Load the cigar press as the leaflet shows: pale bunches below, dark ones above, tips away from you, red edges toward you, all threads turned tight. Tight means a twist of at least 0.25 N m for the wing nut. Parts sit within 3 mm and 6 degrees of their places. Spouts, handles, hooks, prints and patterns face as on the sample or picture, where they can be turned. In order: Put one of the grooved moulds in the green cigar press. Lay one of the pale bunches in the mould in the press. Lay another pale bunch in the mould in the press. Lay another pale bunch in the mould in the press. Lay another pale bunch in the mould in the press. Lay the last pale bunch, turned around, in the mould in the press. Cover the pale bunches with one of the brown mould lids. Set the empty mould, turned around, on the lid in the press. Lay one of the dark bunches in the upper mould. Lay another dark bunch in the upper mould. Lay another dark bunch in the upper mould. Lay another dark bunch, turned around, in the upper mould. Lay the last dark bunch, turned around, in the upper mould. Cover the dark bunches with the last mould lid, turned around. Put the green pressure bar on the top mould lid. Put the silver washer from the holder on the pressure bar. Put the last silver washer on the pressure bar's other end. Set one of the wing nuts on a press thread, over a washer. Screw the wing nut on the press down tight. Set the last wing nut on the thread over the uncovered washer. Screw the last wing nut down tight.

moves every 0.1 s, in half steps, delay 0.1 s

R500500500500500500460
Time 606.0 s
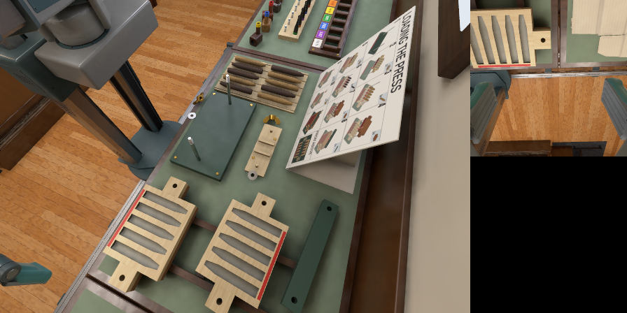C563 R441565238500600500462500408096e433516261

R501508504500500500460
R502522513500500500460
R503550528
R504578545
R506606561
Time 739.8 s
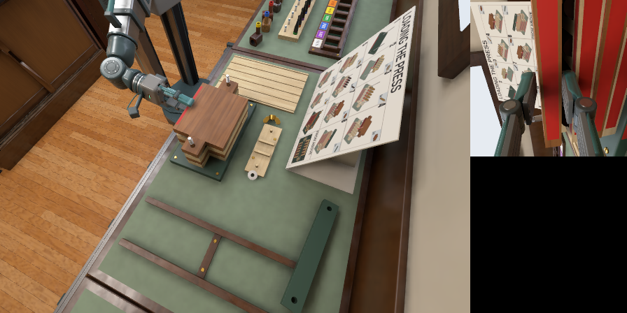C563 R461621356590523463479597509025e412600401

R488512505508502520500
R488512505
R491508503
hold
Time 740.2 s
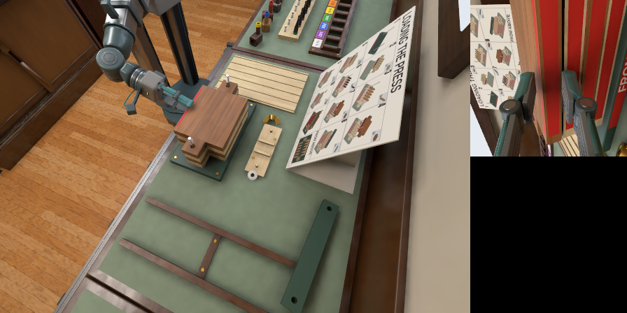C563 R460623356586536463467593515026e413595401

hold
hold
hold
R492498504
R485492508
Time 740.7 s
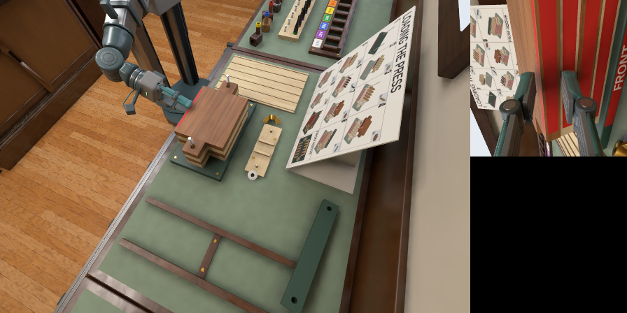C563 R459623356586537464466593515026e412595401

R478468510
R476438509
R485408500501500503500
R500390487503500505500
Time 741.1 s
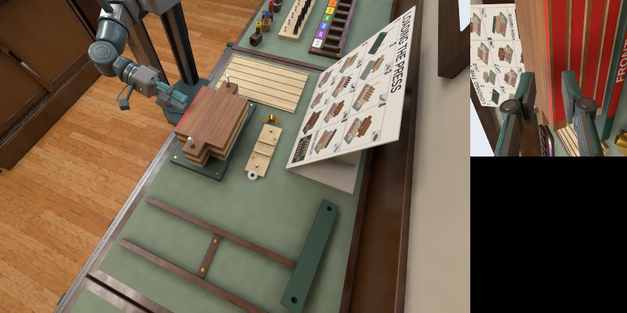C563 R456618358585537464466593515026e410592402

R521400469506500513500
R542424448511502518500
R562462425515504526500
R576494407517506531500
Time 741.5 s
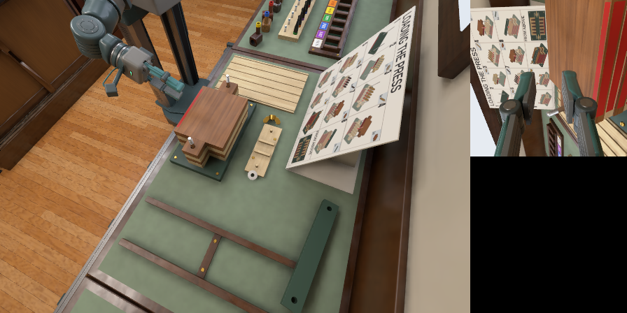C563 R459603353583544465460590519026e412577399

R588518392520508536500
R595534381523508541500
R599542376522510543500
R602546373524510543500
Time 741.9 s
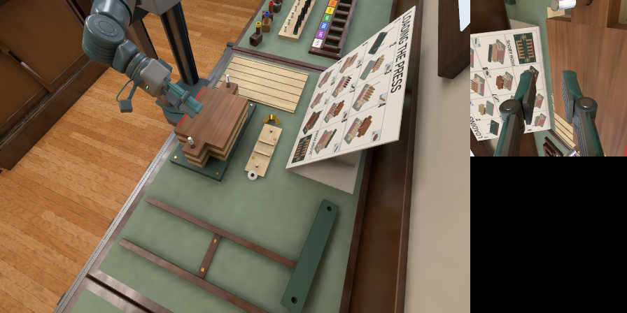C563 R472606336571563469444577530026e427570382

R602546373521510545500
R602546373521510545500
R601546375521512545500
R601546375521512545500
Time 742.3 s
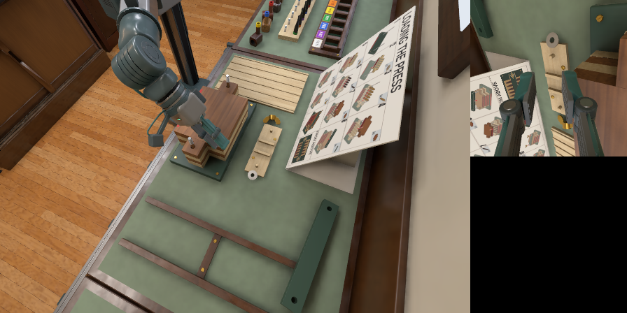C563 R488613316552581475430558542026e450567358

R601546375519512546500
R601546375519512546536
R601546375519512546500
R601546375517514545500
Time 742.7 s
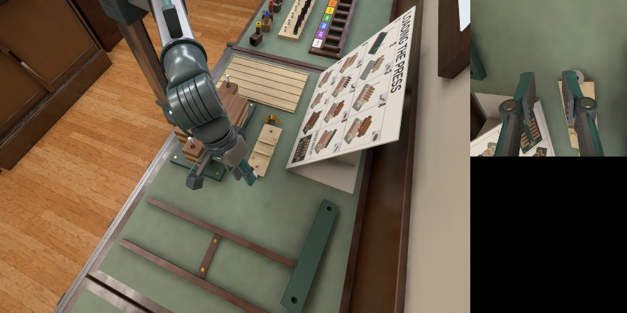C563 R503621297529594482422534552029e475567334

R599544376517514545500
R594540385515512545500
R577532405511510537500
R556524430508508528500
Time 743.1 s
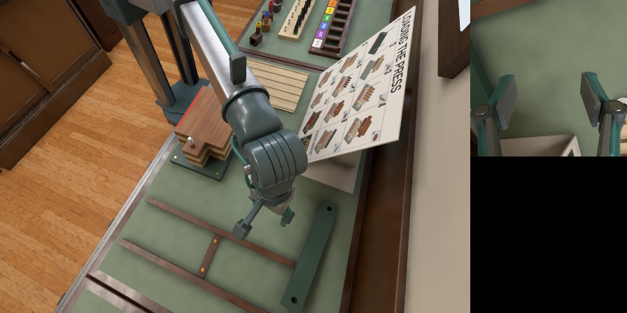C563 R518627278505599490420510560062e502570309

R534516459
hold
hold
hold
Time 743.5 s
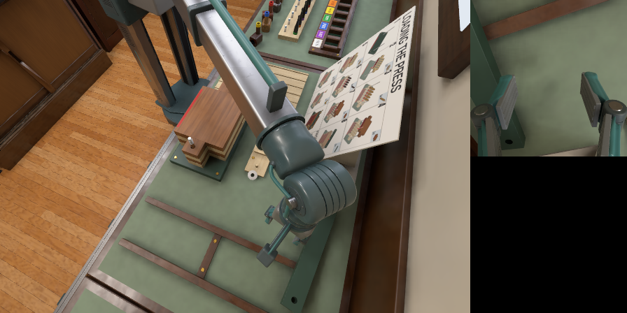C563 R523630271495600493422501562062e516572298

hold
hold
B502491506
B505476517
R499502496 B509461527
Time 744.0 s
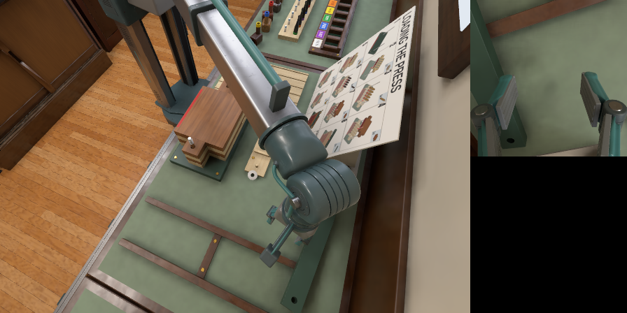C563 R526629271495600492421501561062e516573297

B511452533
B509451534
B506458529
B504471519
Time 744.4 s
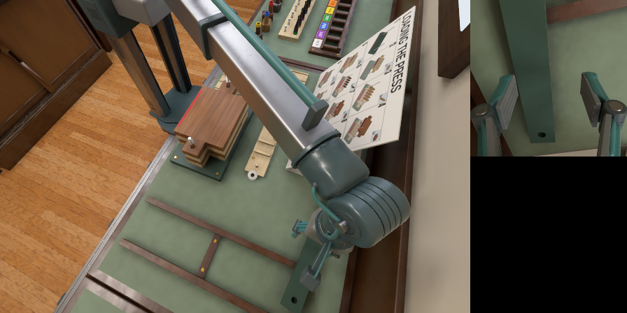C563 R540630263496600492415501553062e528573290

B502488508
hold
hold
hold
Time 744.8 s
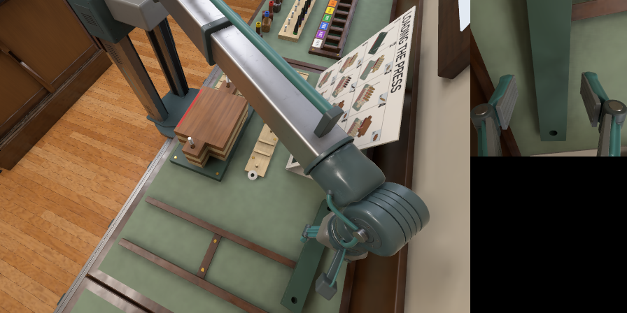C563 R543630262496600492414501551062e532573288

hold
hold
hold
hold
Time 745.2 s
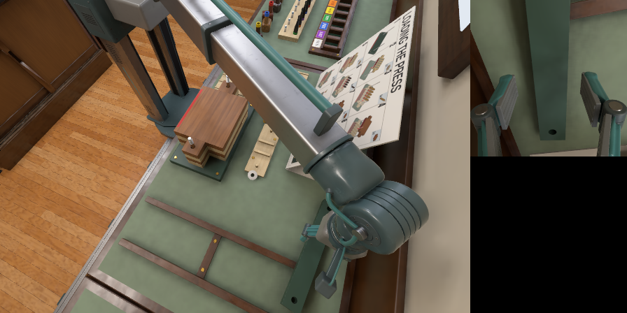C563 R543630262496600492414501551062e532573288

hold
R498502499
R497504497
R494512494
R493520489
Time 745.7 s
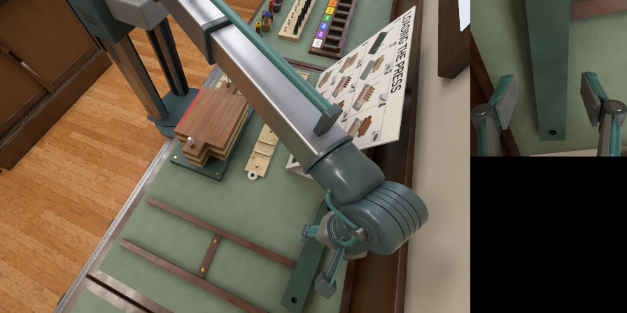C563 R543630262496600492414501551062e532573288

R493528489
R493536489
R494540492
R496540494
